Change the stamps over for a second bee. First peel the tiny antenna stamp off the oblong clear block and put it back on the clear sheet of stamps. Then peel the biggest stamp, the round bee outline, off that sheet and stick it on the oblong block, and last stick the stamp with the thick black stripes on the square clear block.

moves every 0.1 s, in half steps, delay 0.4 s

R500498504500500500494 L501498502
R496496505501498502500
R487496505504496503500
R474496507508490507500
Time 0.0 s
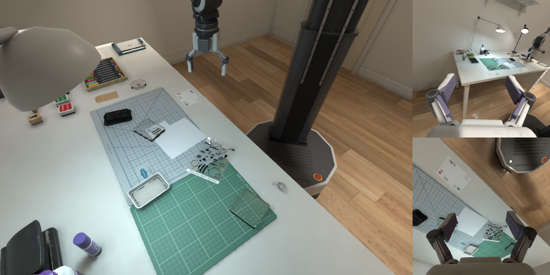C547 R501592406500600500597500477096e466489458 L678554281401507489488486598096e717492339

R462494509513484511500
R450490509517480514500
R443486508520476516500
R438482506523474517500
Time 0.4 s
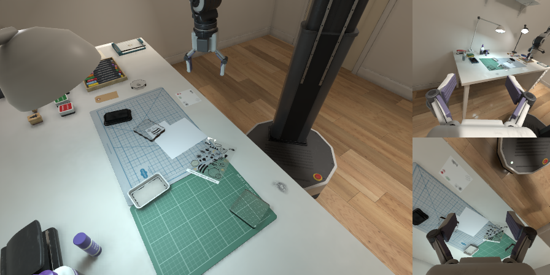C547 R498592406498600503598502480091e466488456 L678554281401507489488486598096e717492339

R438478504523474517500
R441474500524474514500
R444472496524474514500
R443470492525474516500 L500498504
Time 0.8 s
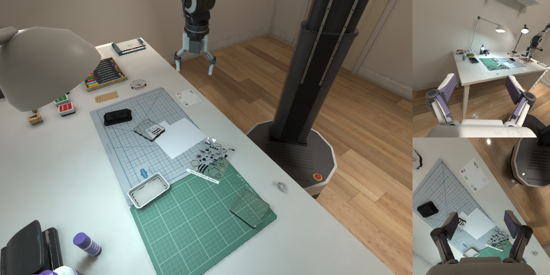C547 R486589407485597517599515500090e468480447 L678554281401507489488486598096e717492339

R448468487525472513500
R452464483525474513500
R456462478525474512500
R460460472526474511500
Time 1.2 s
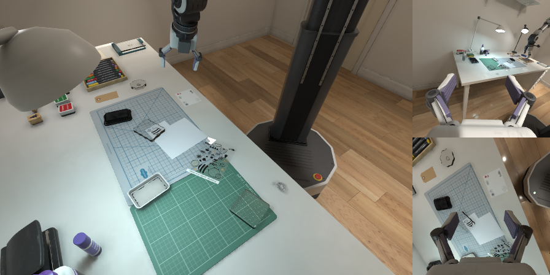C547 R475585406473592527596522519090e471472436 L677554281401507489488486598096e717492339

R462458468526474511500
R467458463526474511500
R474458460527474508500
R480456454527474508500
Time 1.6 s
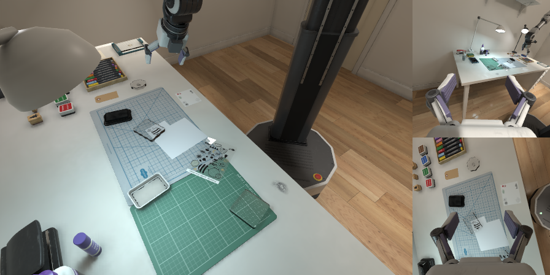C547 R466578401460584537588524540090e477465423 L677554281401507489488486598096e717492339

R486456449526474506500
R493458445528474505500
R500458441528474505500
R505464443525476505500
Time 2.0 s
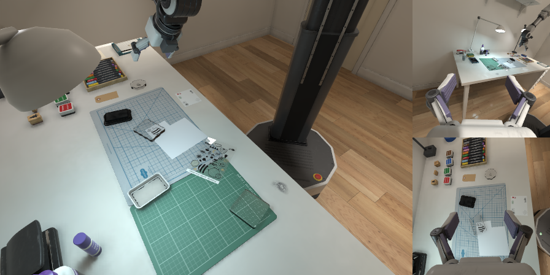C547 R460569392448573544578519560090e487460408 L677554281401507489488486598096e718492339

R510468447522480502500
R510476460517484502500
R509482470512488501500
R507490483507492501500
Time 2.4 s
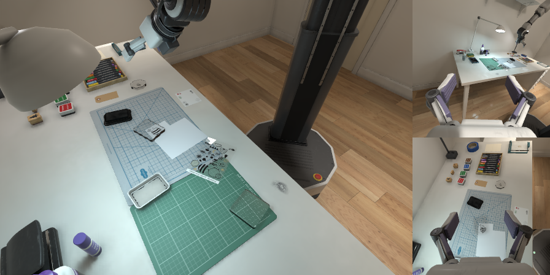C547 R460561380438563547565508575090e499458394 L678554281401507489488486598096e718492339

R502494492504496500500
R499498498
hold
hold
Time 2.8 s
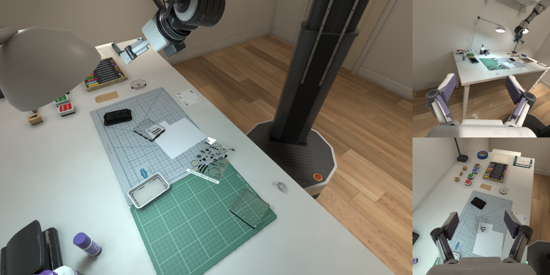C547 R462557373433558547558501581090e506458388 L678554281401507489488486598096e718492339

hold
hold
R502498504
R501498506
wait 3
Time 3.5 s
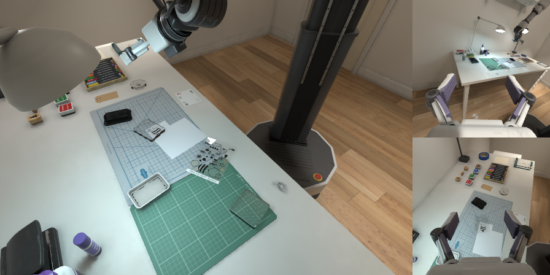C547 R462557372433558547558500582090e506458387 L678554281401507489488486598096e718492339

hold
R499504503e502512495 L501504502e495514498
R499514503e502520495 L501514502e495524498
R499526503e502532495 L499526503e495534498
R499536503e503542494 L499534503e495544498
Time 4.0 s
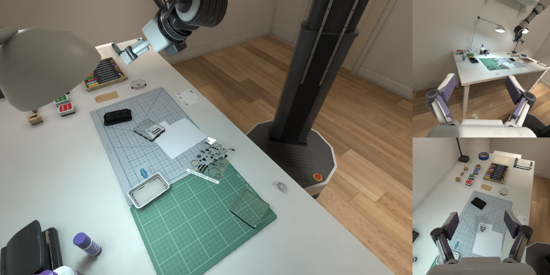C547 R462557373433558547558500582090e506458388 L678554281401507489488486598096e718492339

R499546503e502550492 L499544503e494552497
R501552502e503554489 L499550503e494558497
R501546502e503550494 L499546503e494554497
R501546502e503550494 L500544504e496554497
